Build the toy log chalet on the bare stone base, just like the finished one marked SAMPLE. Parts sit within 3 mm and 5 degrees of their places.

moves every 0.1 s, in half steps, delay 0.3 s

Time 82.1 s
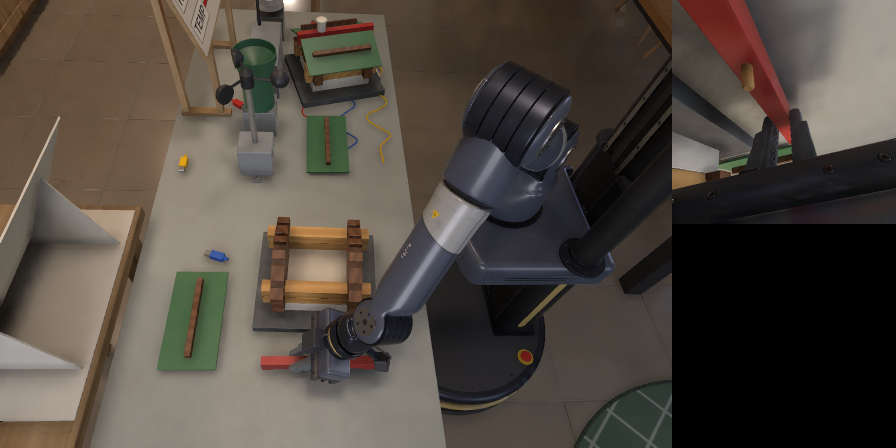C556 R492704311441581499502500400015e556585347

R508482498
R520464495
R544448493
R565438498
R563422515
R544418537502502499500
R525432541502516499500
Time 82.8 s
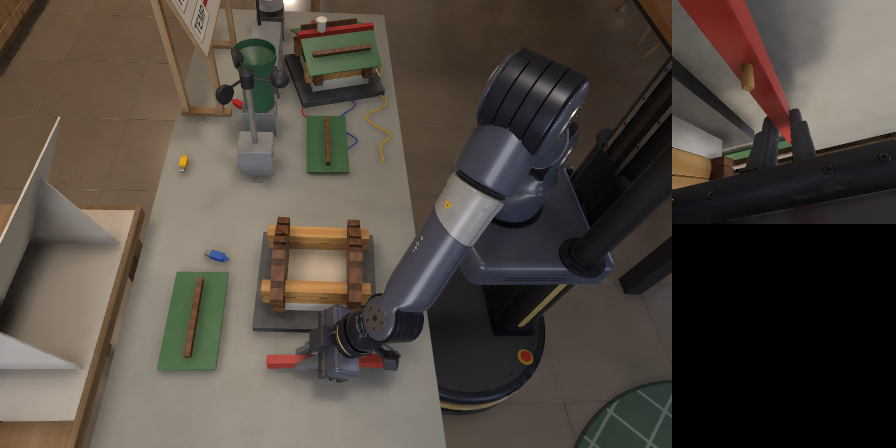C556 R496697310441581499502499400015e561581348

R512454534500532500500
R506468527500538500500
R504472528500538500500
R504474528500538500500
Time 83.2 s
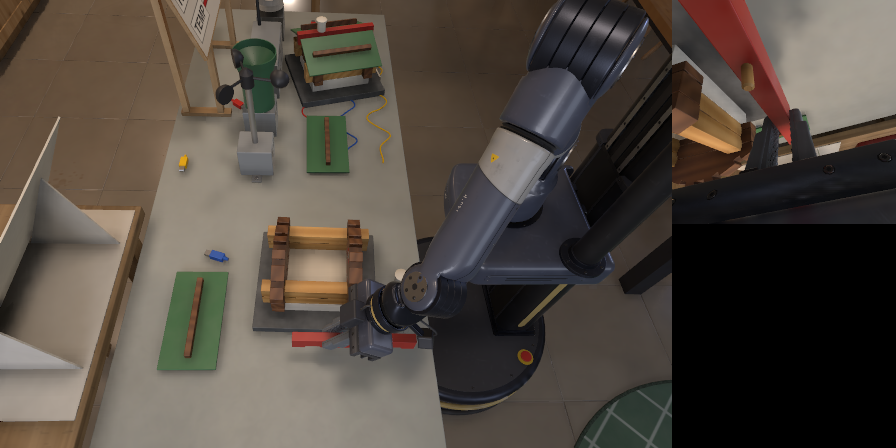C556 R506683314441581500500500400015e573569358

R503476526501538502500
R504478523501538502500
R504480523500540500500
R504480523500540500500
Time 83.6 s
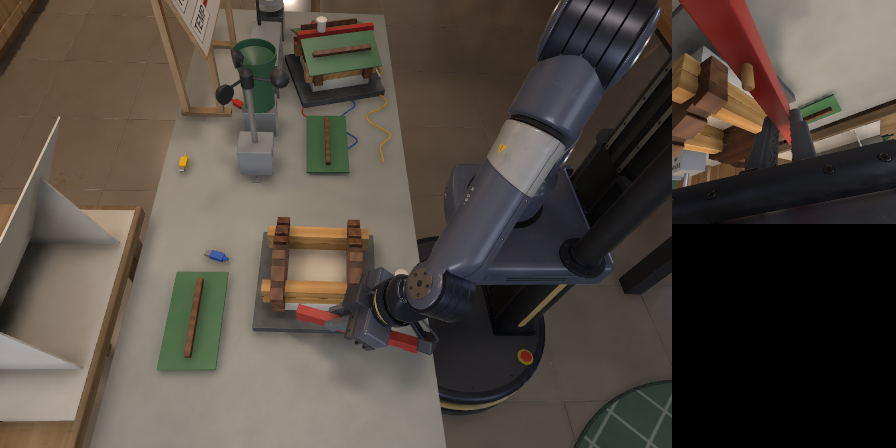C556 R508675321444581518469500405015e574567359

R504480523500538500500
R506480522500538500500
R505480520500538500500
R505482520500538500500
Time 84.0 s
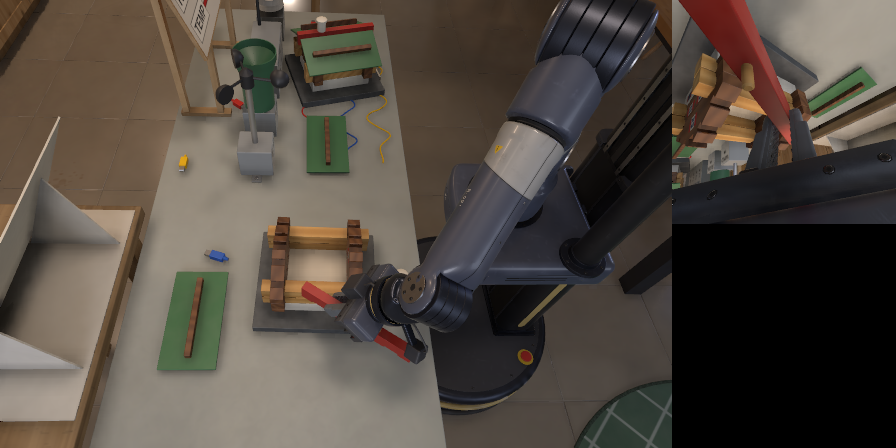C556 R509671325450581531446500416015e574568358

R506482522500538500500
R506482522500538500500
R505484520500538500500
R506484519500538500500
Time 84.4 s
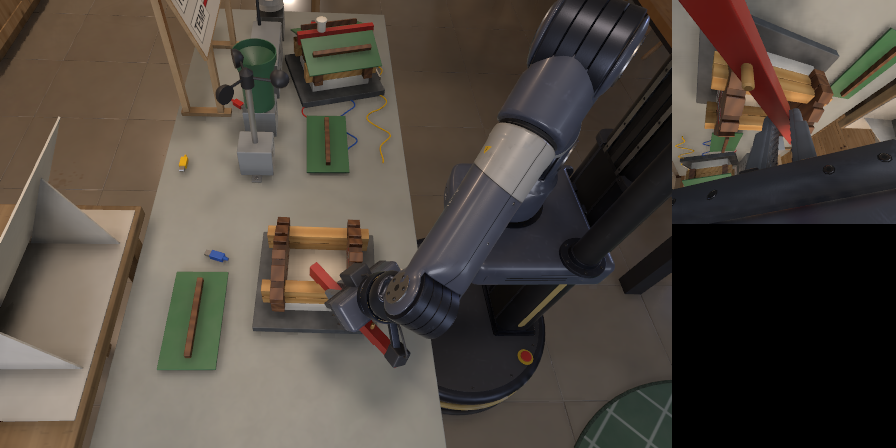C556 R510667329461581544424500435015e572569358

R506484519500538500500
R505484520500538500500
R504484519500538500500
R505486518500538500500
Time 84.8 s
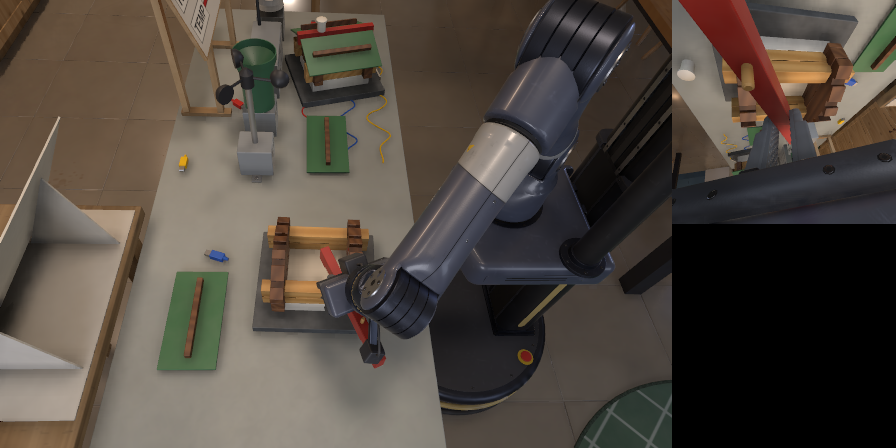C556 R511664333476581553409500459015e569571357

R505486518500538500500
R506486519500538500500
R506486519500538500500
R505486518500538500500
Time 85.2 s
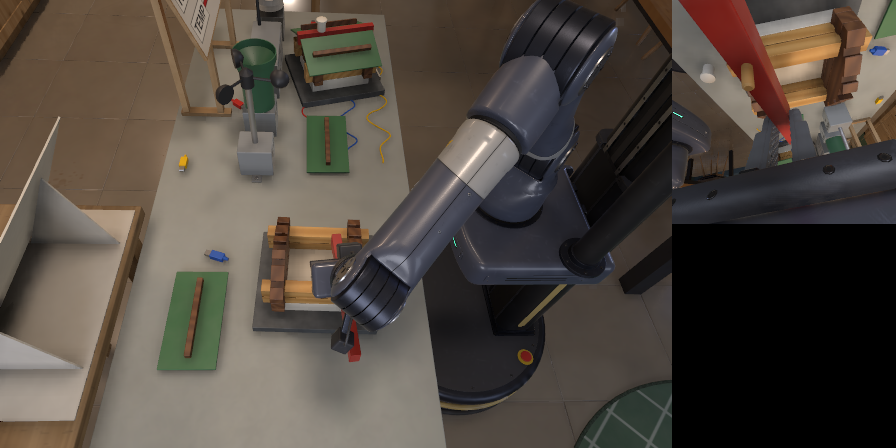C556 R512661337494581558401500490015e565572358

R505486518500538500500
R505486518500538500500
R504486519500538500500
R504488519500538500500
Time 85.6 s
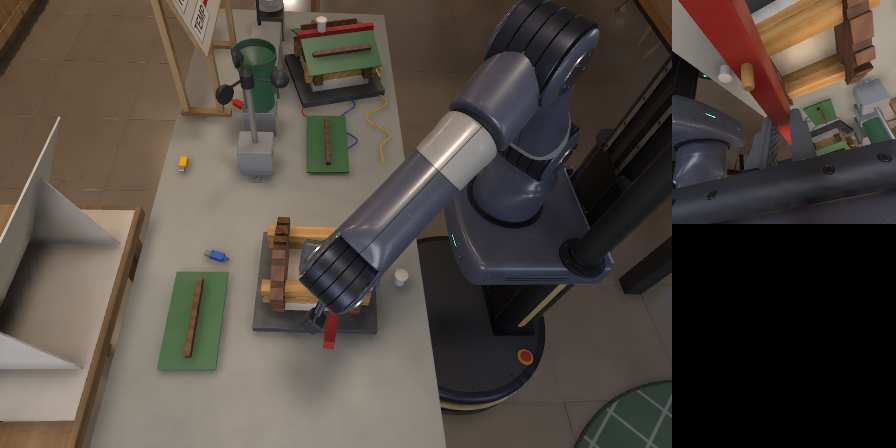C556 R513658341511581558402500519015e561573360

R504488519498538501500
R504490519498538501500
R504490519500538500500
R502492520500538500500
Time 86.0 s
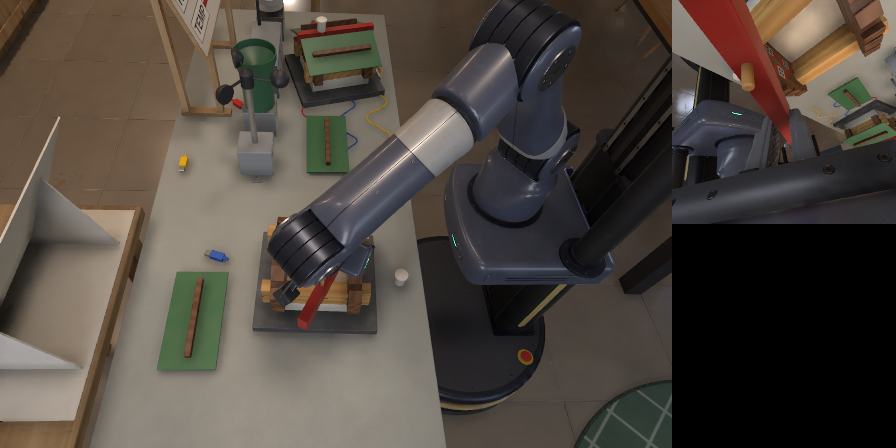C556 R513655344525581553410500543015e557574363

R502494520500538500500
R503498521500538500500
R502502520500538500500
R500508521498538501500
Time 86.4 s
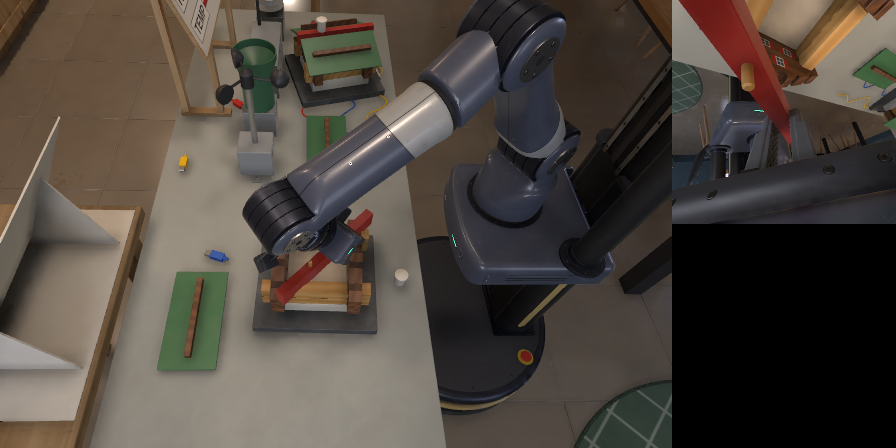C556 R513653348541581542428500570015e555574367

R501512518498538501500
R501518513500538500500
R500522509500536500500
R501526506500538500500
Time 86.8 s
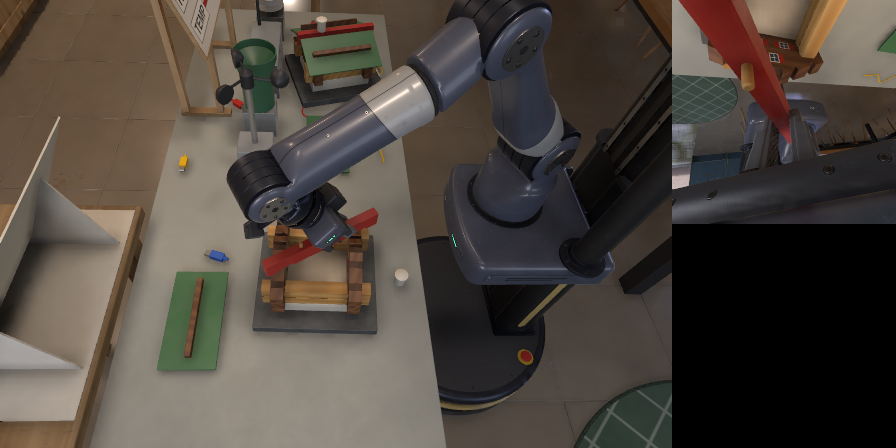C556 R513654352551581529451500587015e552574372

R503528505498538501500
R501528502498534501500
R500526500501528502500
R502524499501518502500
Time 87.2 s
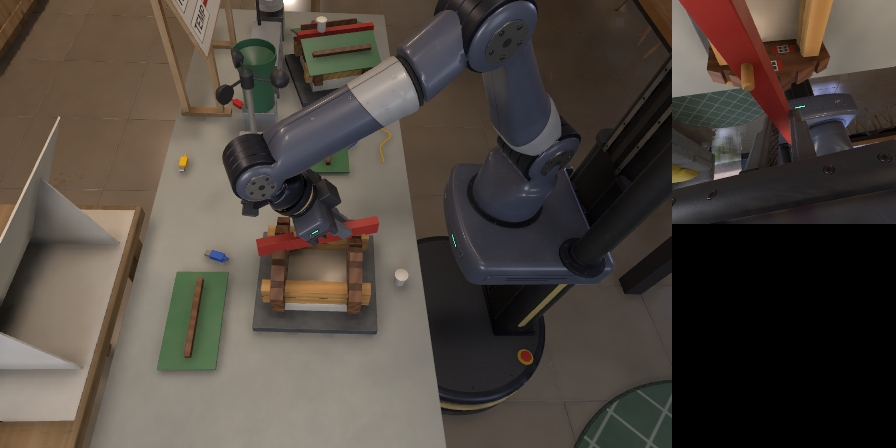C556 R513659354557581513478500598015e549574376

R503518501500510500500
R503510501
R501502502498502501500
hold
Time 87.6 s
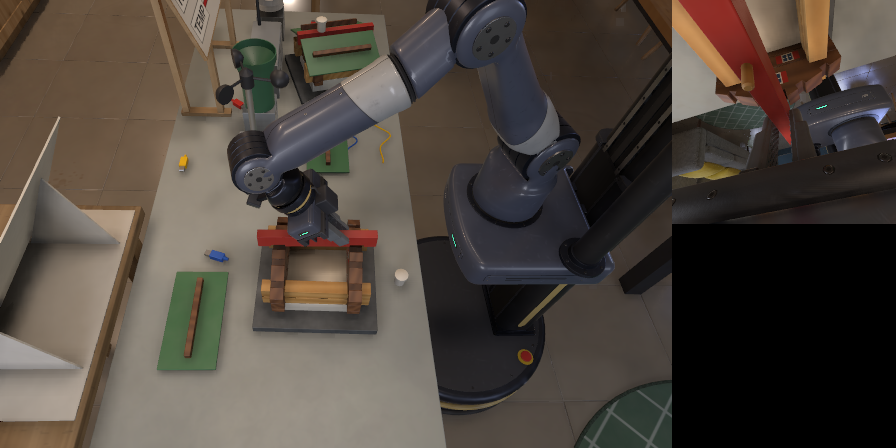C556 R513664354559581502498500600015e547575379

hold
R501506502
R503516501
R503520501
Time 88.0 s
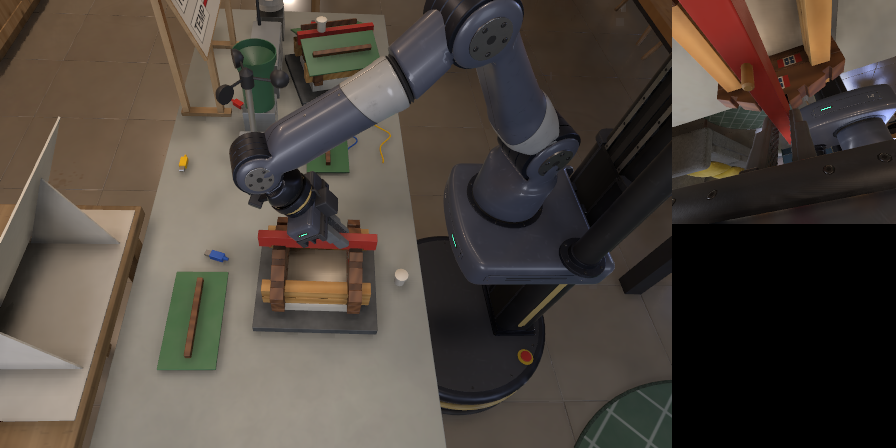C556 R513667354559581499501500600015e547575379

R503518501
R501514502
R501512502
R501506502
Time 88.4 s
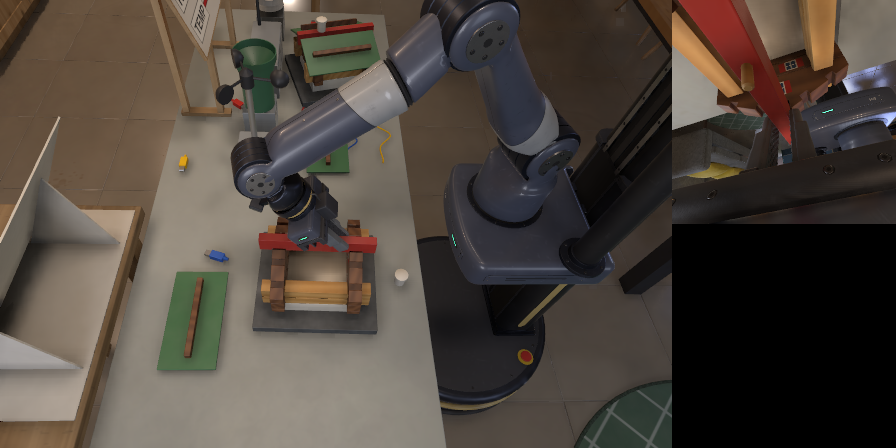C556 R513670354559581499501500600015e546576379

hold
hold
R501500502500500500515
hold
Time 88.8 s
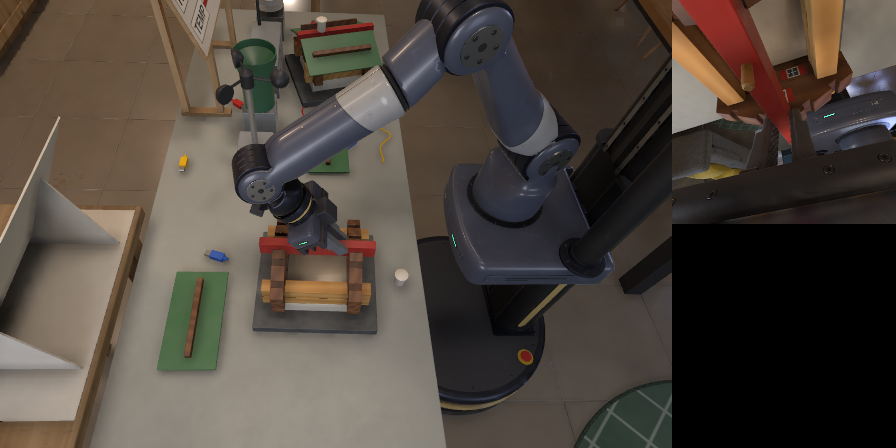C556 R513672354559581499501500600015e545577378

hold
hold
hold
hold
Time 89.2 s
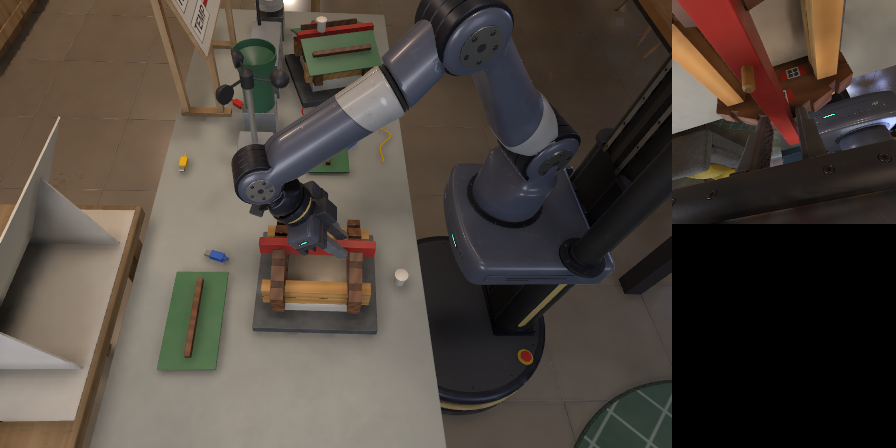C556 R513673354559581499501500600030e544578378

R502476503
R502456512500496500506
R500456546498484505500
R498470582499474510500
R497486600498468513500
R496502603498464513500
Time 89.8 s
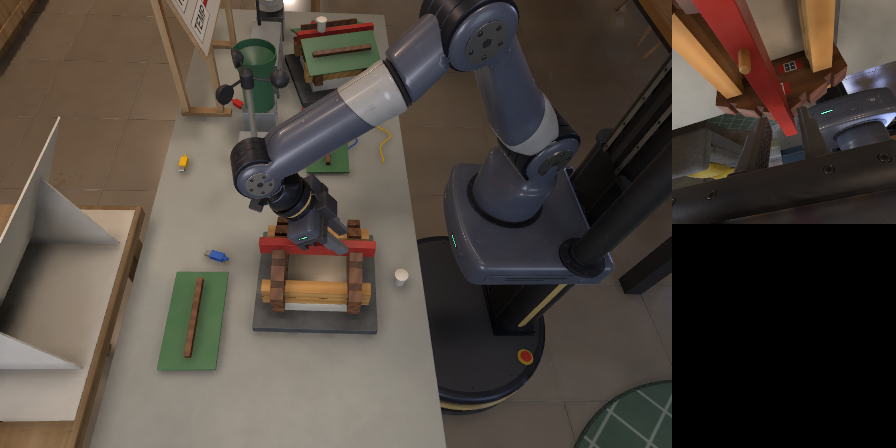C556 R513668355559581500500500600032e546576379

R495512597498462513500
R495514592496462514500
R495516585496464514500
R495516581496464514500
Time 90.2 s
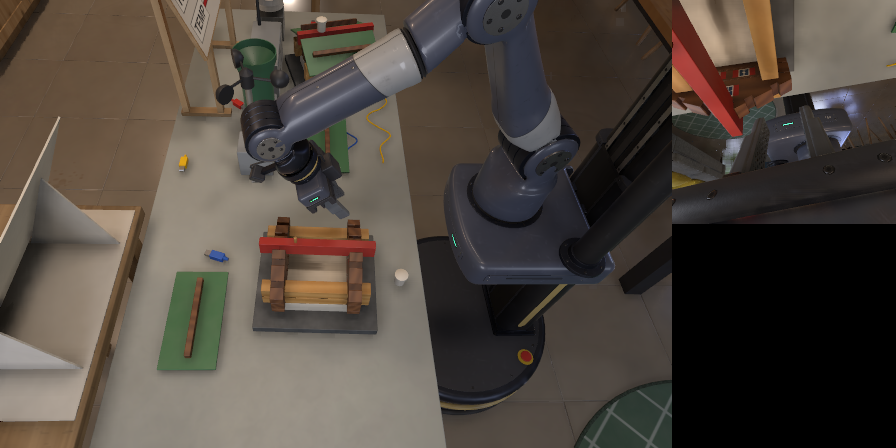C556 R512665371552585509481501598036e552570386

R495518576493464513500
R496518575493464513500
R495518574493464513500
R496518571492464511500
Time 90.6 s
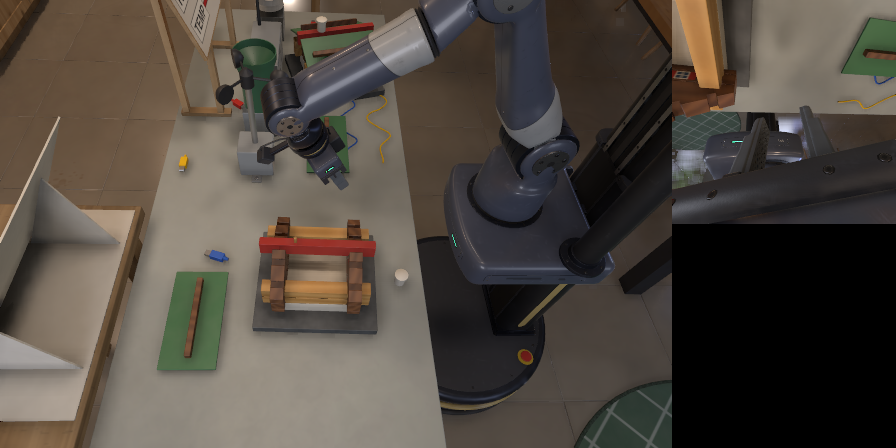C556 R511668390539590518455501589036e557567392

R496520571490462510500
R495520569490464510500
R495522569491464508500
R496522571491464508500
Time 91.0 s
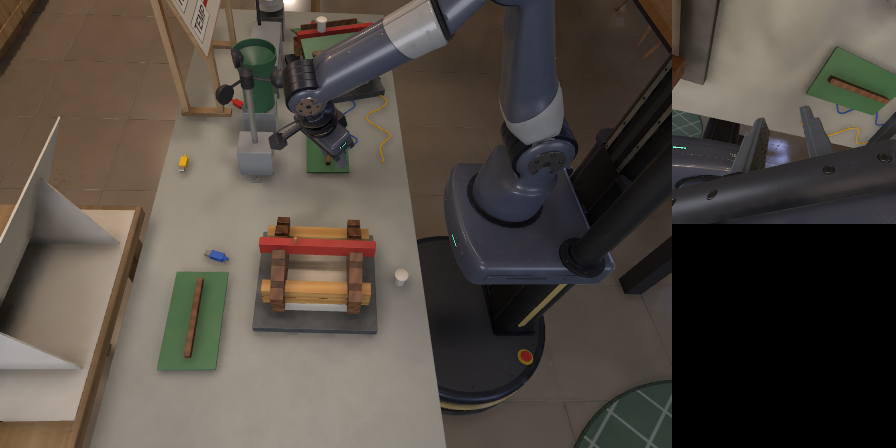C556 R509673409523595522430501572036e561564397

R496524571489464509500
R497524573488464507500
R498526574487464505500
R496528575487464505500
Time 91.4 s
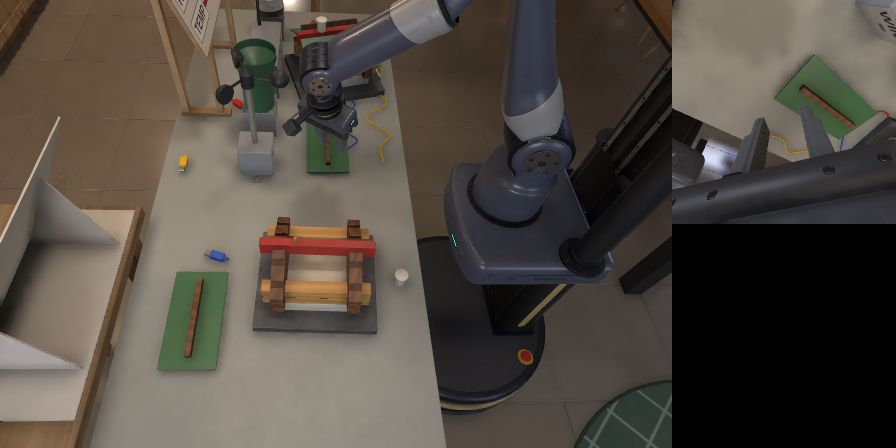C556 R508678424512598519414501550036e562563404

R498532579487464505500
R499536583488464502500
R498538579489468501500
R499538567489474501500
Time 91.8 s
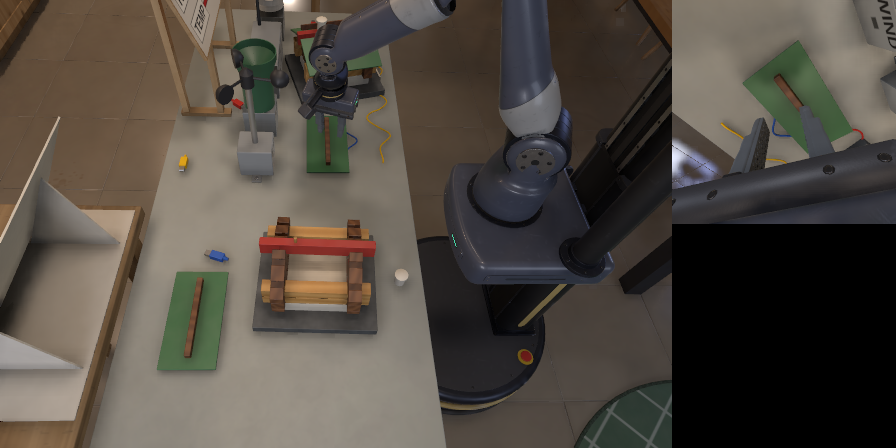C556 R507683438504599512404501529036e561565414

R501534547493480499500
R502526529496488500500
R500512512
hold
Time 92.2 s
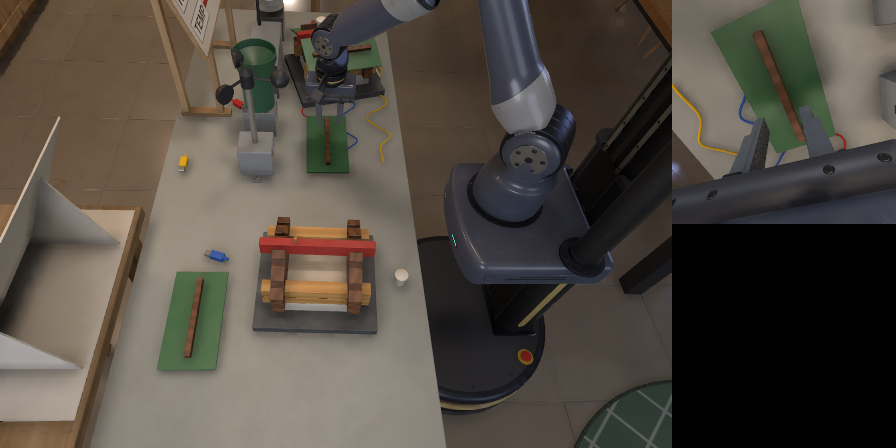C556 R506692456500600502400500502036e556572426

hold
hold
hold
hold
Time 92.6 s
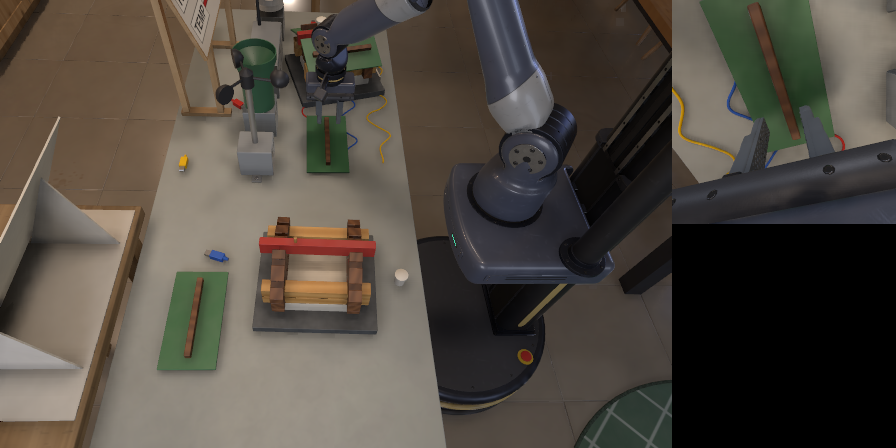C556 R506696460500600500400500497036e554575430

R502500499
R503500496
hold
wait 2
R498510501
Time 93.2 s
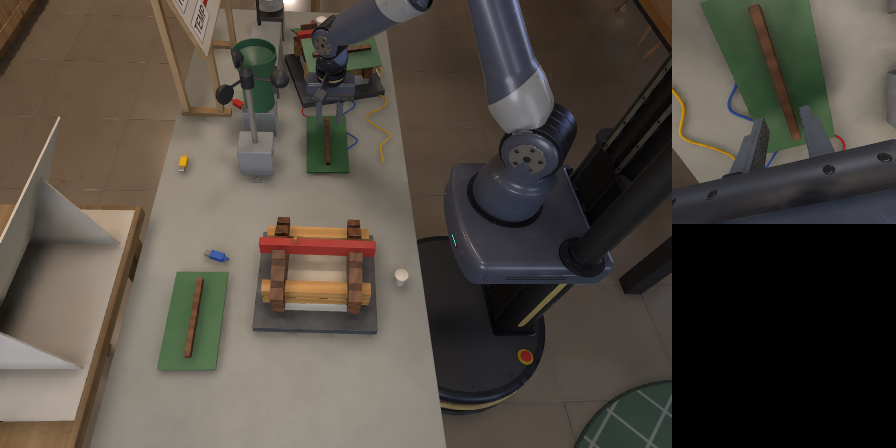C556 R506696460500600500400500497036e554575430

R497522499500498500492
R496530500
R496532500
R497532499
R502524499
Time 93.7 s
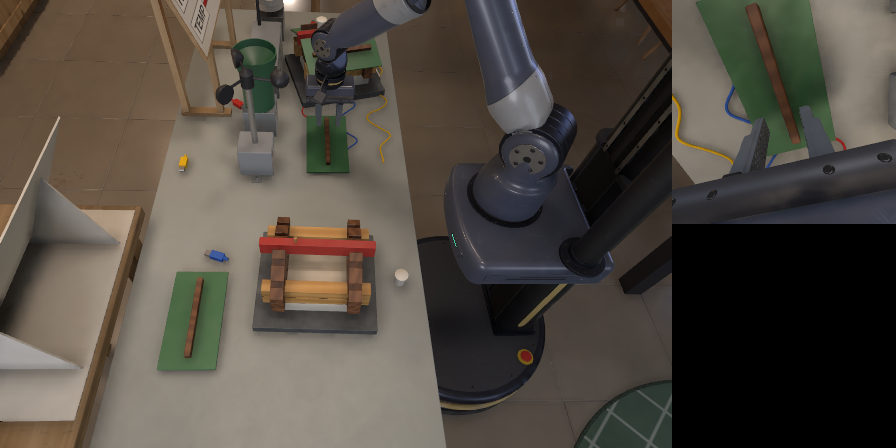C556 R506697460500600500400500497036e553576431

R502518499
R500510500
R500504500
hold
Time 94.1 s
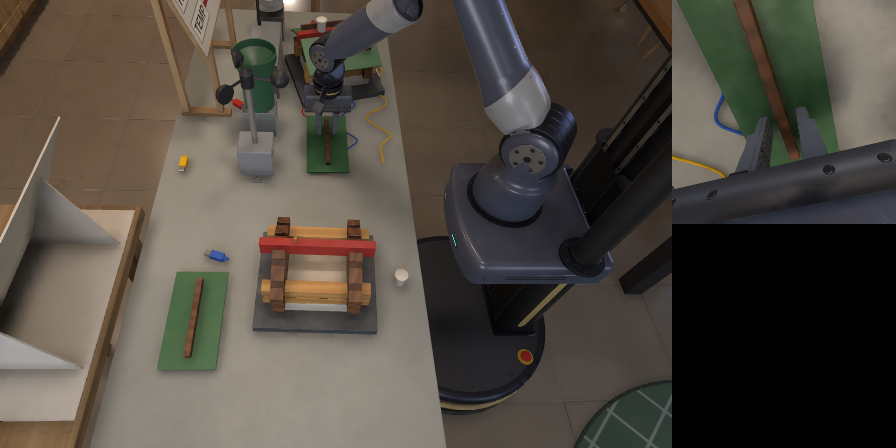C556 R505705460500600500400500496028e549580433

R502500499500500500472
hold
hold
hold
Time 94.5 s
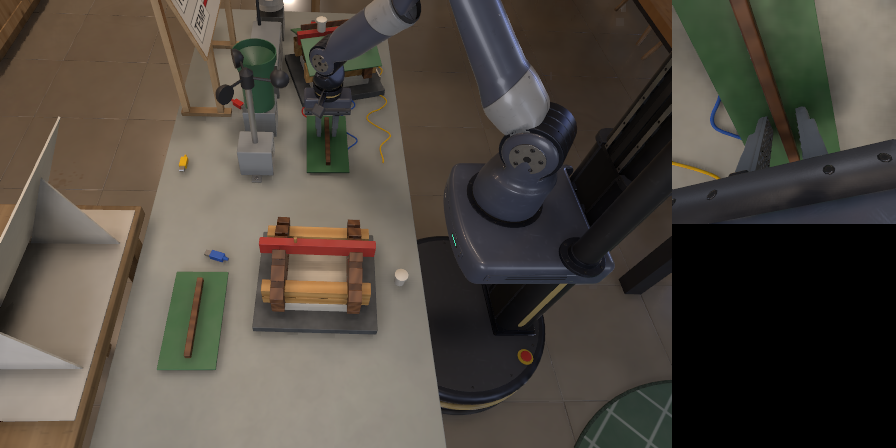C556 R505706460500600500400500496028e548581433

hold
hold
hold
hold
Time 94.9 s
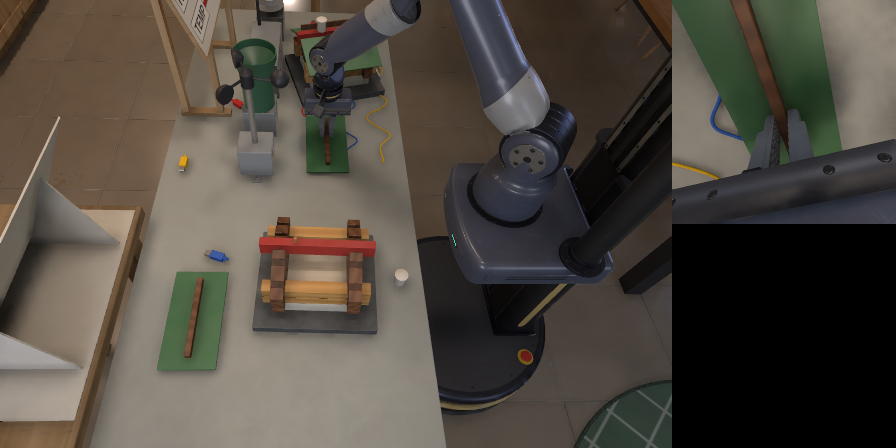C556 R505706460500600500400500496011e548581433

R502476499500502500500
R501456490502506499500
R505446465500518496500
R506448442498530492500
R507454430500534491500
R507462430500534491500
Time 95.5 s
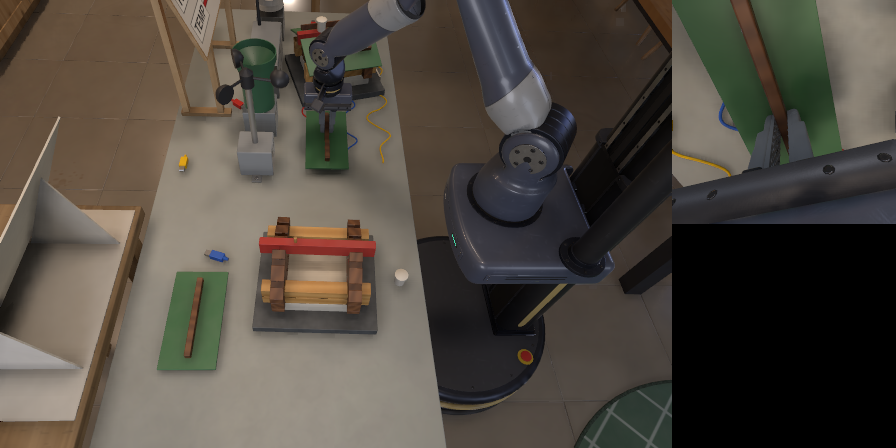C556 R505702459500600500400500498011e550578431

R506466433497536490500
R506470437495536491500
R505474440495534491500
R505474440495536491500
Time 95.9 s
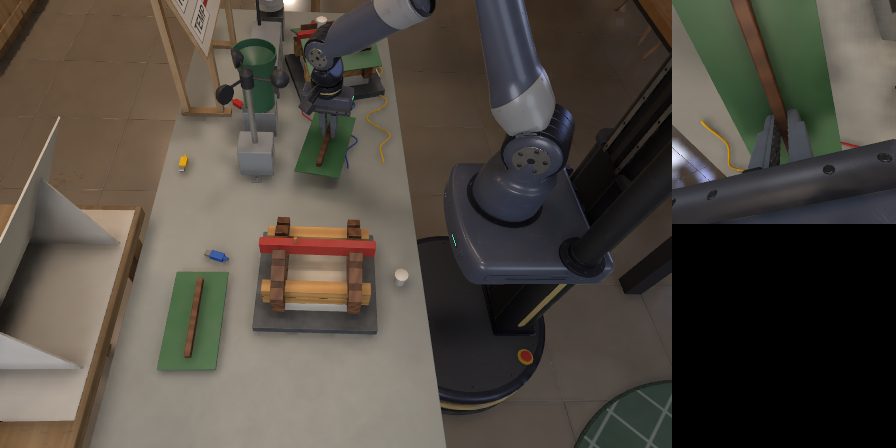C556 R506692445507600499403507522011e554571422

R504476438495536491500
R504478442493534492500
R504478442493536492500
R504478442493536492500
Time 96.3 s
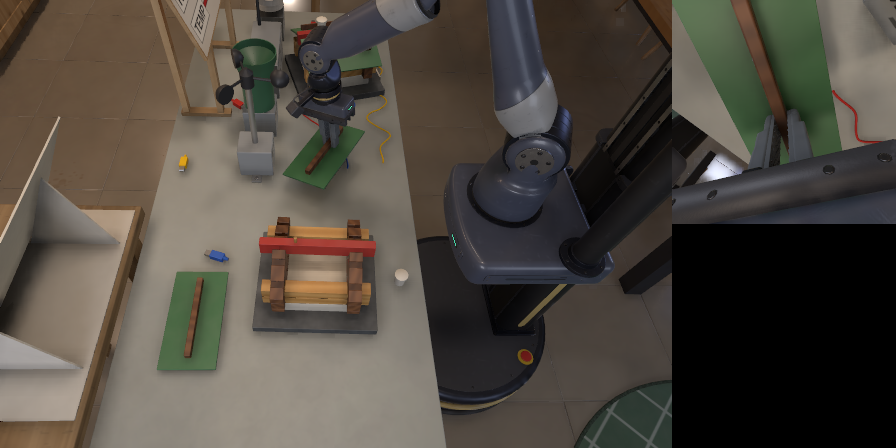C556 R507686431512599494413514547011e556568415

R503478441493536495500
R503480441491534496500
R503480441491534496500
R502480439493536495500
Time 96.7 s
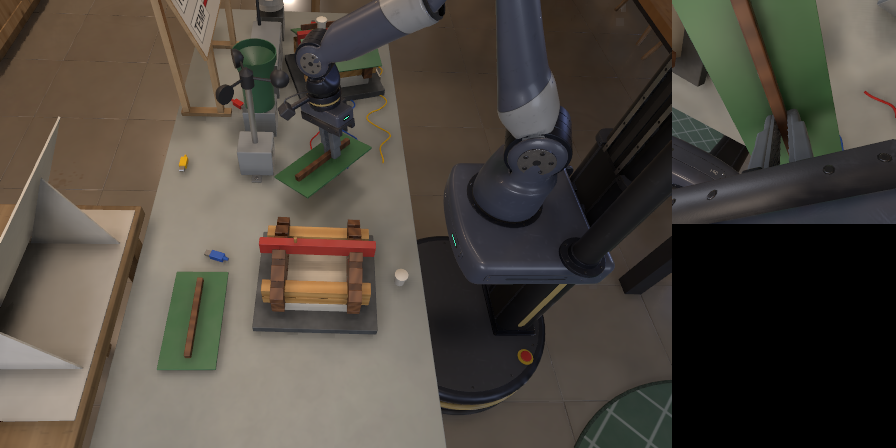C556 R508682419516598486429521568011e558566411

R502480439491536496500
R501480437489536497500
R502482435489536497500
R501482433491534496500
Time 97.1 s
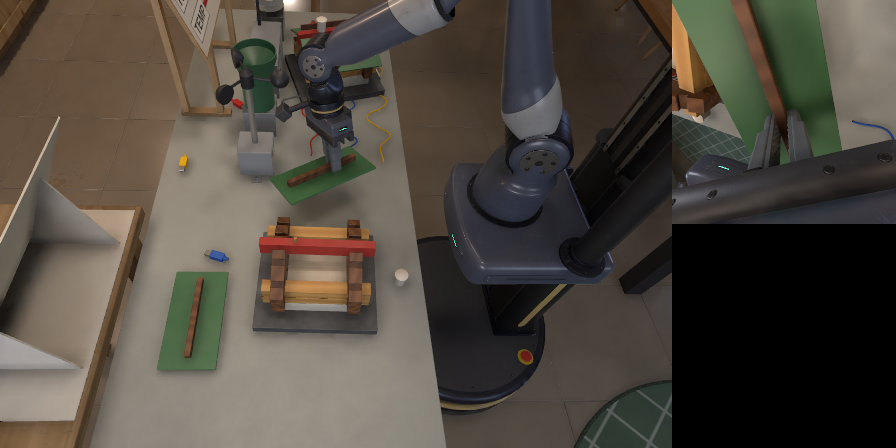C556 R509677404514596475454528584011e561564407

R502482426489534497500
R501484424490534499500
R501488424491532500500
R500496431492528502500
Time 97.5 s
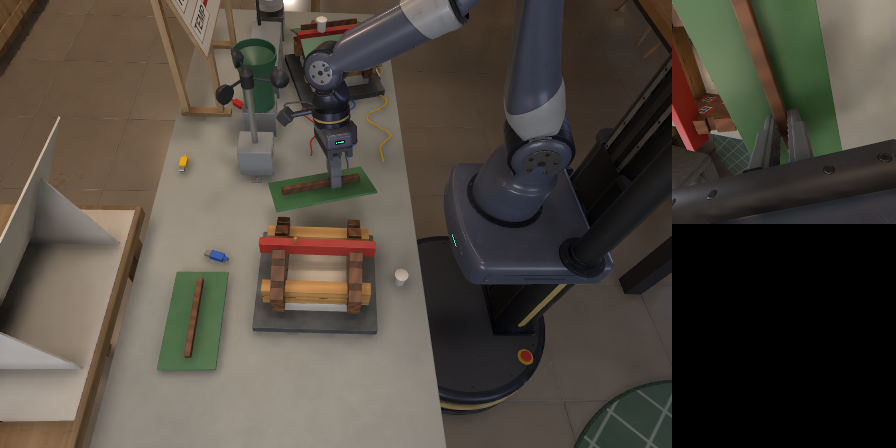C556 R509673389509593466478536591011e565562403

R500506452494518501500
R500514472496508500500
R501512490
hold
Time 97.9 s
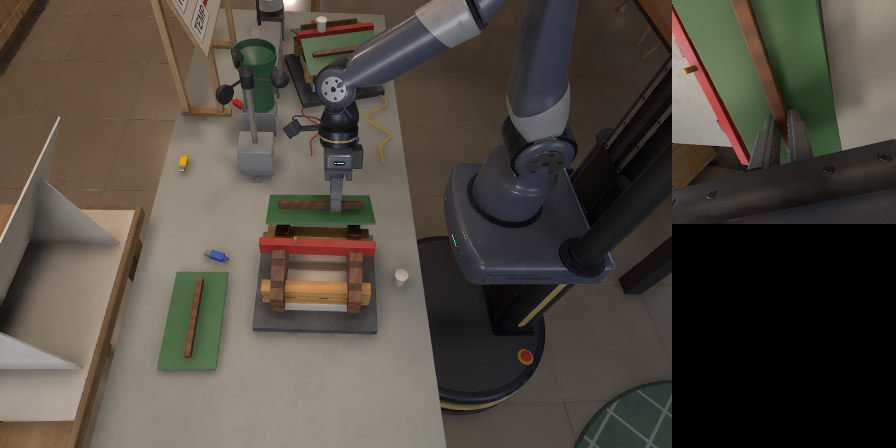C556 R509672375501591460497540591011e570560398

hold
hold
hold
hold
R499498503
